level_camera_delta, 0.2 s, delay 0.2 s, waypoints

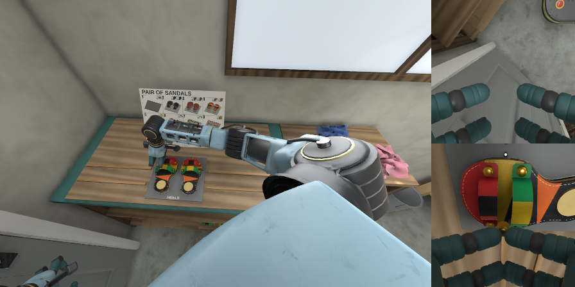R -258 615 368, -21 98 0, -3 -1 -100, 2, tips 19 -9 109, 19 9 108, -19 5 108, -19 -5 108. L -428 603 -54, -11 98 13, 63 17 -76, 22, tips 19 19 109, 19 -19 109, -19 -19 109, -19 19 109. Base. Head -40 53. Camera 1565, 0 80 60, 100 0 0

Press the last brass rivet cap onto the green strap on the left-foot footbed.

R452538478500482500498t500507494i500490492m500490492r500510492 L499500500500500500499t500500500i500499500m500500500r500500500 B500500500 E500500
